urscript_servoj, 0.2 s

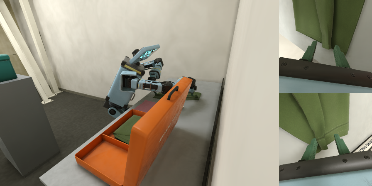R joints 113 23 -84 61 -86 56 -115, 719 -95 69, 33 46 -82, 41 72 57, 48. L joints 136 -10 -108 112 96 -100 87, 339 6 71, 28 49 -82, -43 -70 -57, 47. Torso joints 357. Base. Camera 195 -1458 678, -4 92 -39, 100 1 -7
servoj([1.9677, 0.4008, -1.4630, 1.0636, -1.5095, 0.9808, -2.0101]) # right
rq_move(144) # right
servoj([2.3800, -0.1727, -1.8831, 1.9600, 1.6817, -1.7413, 1.5153]) # left
rq_move(146) # left
set_torso([0.357])
set_base([0.000, 0.000, 0.0000])

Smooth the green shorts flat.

servoj([2.0236, 0.4121, -1.4840, 1.1011, -1.5101, 1.0794, -1.9565]) # right
rq_move(137) # right
servoj([2.3979, -0.1037, -1.8174, 1.9904, 1.7048, -1.7269, 1.4813]) # left
rq_move(136) # left
set_base([0.000, 0.000, 0.0001])
